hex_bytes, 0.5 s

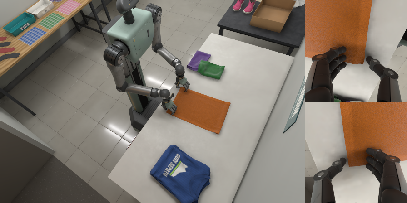R -61 1446 811, 8 100 -4, 86 -9 -50, 50, tips 0 -35 145, 23 33 147, 0 33 146, -23 33 147. L 61 1443 1025, 7 100 -5, -87 8 49, 50, tips 0 35 145, 23 -33 146, 0 -33 146, -23 -33 147. Base. Camera 2266, -12 84 53, 99 14 0

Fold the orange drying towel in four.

7FF80882080080080099B8008008008008008008008008008008008008017FC81580080080099C800800800800800800800800800800800800800800800
